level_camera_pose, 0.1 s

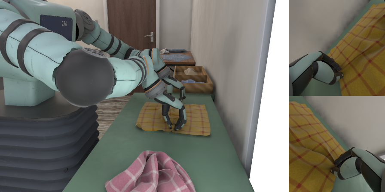R 83 285 615, -1 100 0, 99 1 -16, 0, tips 14 36 102, 17 48 104, 3 49 104. L 121 285 836, 0 100 -1, -98 0 20, 0, tips 14 -35 102, 17 -47 104, 3 -47 104. Base. Camera 297, 0 29 96, 100 1 0
R521571404499600500599501484000t500500500i500500500m500500500 L530571459500600499402500520000t500500500i500500500m500500500 B500500500

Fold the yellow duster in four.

Rt500508497i500493498m500498499 L530571459499600499402500520000t500492497i500506498m500502499
